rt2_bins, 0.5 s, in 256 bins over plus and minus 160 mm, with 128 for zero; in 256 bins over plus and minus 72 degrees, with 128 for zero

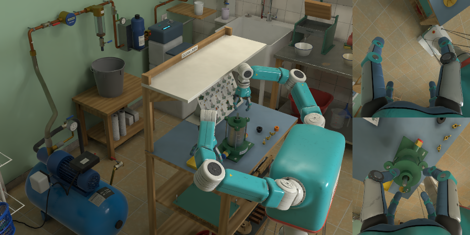R 451 -359 282, 0 0 -100, -92 40 0, 65, tips 0 -39 123, 39 0 123, 0 40 123, -40 0 123. L 417 179 312, 0 0 -100, 0 -100 0, 126, tips 0 73 123, 73 0 123, 0 -73 123, -73 0 123. Base. Camera -155 1532 1486, 39 -74 -55, -88 -47 0

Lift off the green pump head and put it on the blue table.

0 132 147 108 128 128 128 123 128 128 128 128 128 128 128 128 128 128 128 128 128 128 128 128 128 128 0 128 128 128 128 128 128 128 128 128 128 128 128 128 128 128
